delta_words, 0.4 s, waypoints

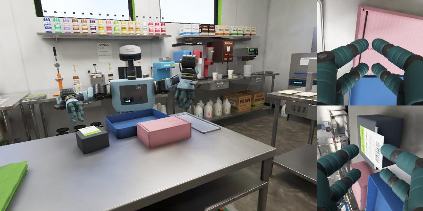R -426 266 914, 53 44 -72, -27 90 35, 26, tips 19 -21 131, 19 21 131, -19 21 131, -19 -21 131. L 117 230 918, -15 98 -10, -79 -18 -58, 3, tips 19 10 131, 19 -10 131, -19 -9 131, -19 10 131. Base. Camera 390, -1 24 97, 100 5 0

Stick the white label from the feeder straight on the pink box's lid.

R right 8 down 15 near 2 tipnear 2 ccw 1 tipright 2 open 1t500500500i500500500m500500500r500500500 L right 0 tipaway 0 open 1t500500500i500500501m500500500r500501501 B500500500
